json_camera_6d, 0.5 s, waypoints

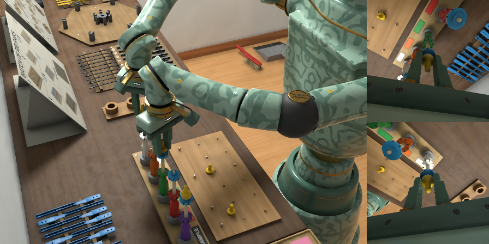R -109 -30 1144, 0 75 66, -97 -17 19, 21. L -51 62 1041, 0 75 66, -71 46 -53, 21. Base. Camera 1706, 0 -75 -66
{"right": {"position": [-0.109, -0.030, 1.144], "rotation": [-0.256, 0.639, -0.726, -0.967, -0.172, 0.190], "gripper": 0.021}, "left": {"position": [-0.051, 0.062, 1.041], "rotation": [0.702, 0.472, -0.533, -0.712, 0.465, -0.526], "gripper": 0.021}, "base": [0.000, 0.000, 0.000]}

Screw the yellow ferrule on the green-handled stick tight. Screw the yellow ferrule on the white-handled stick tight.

{"right": {"position": [-0.109, -0.031, 1.143], "rotation": [-0.991, 0.082, -0.104, -0.132, -0.658, 0.741], "gripper": 0.015}, "left": {"position": [-0.052, 0.062, 1.042], "rotation": [-0.387, 0.612, -0.690, -0.922, -0.257, 0.289], "gripper": 0.015}, "base": [0.000, 0.000, 0.000]}
